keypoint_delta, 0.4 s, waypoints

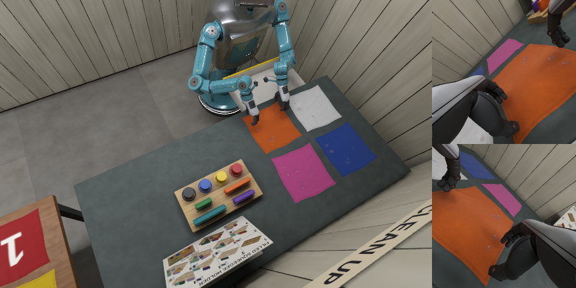R 263 1160 705, 1 100 0, 48 0 -88, 54, tips 15 12 124, 21 81 125, 4 81 125. L 438 1161 800, 0 100 0, -48 0 88, 53, tips 15 -13 124, 21 -80 125, 4 -81 125. Base. Camera 2016, 5 91 42, 100 -6 0

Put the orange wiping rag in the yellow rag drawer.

R545526437500501504504500496t500500500i500500500m500500500 L534526435499502499504499491t500500500i500500500m500500500 B500500500
